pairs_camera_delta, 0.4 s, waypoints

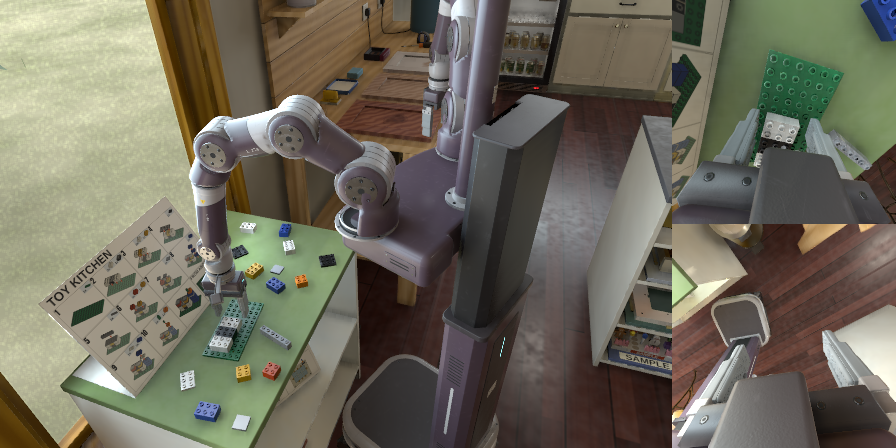R 311 -303 1444, 5 80 60, 67 -47 57, 94. L -272 226 1221, 5 80 60, 99 3 -12, 61. Base. Camera 945, -5 -80 -60

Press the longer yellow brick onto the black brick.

R: position x=+0 y=+0 z=+1 rotation rx=+0.0 ry=+0.0 rz=+0.1 | L: position x=+11 y=-45 z=+59 rotation rx=-1.3 ry=-19.6 rz=-15.0 grip=+1 | base forward=+0 left=+0 turn_left=+0.0
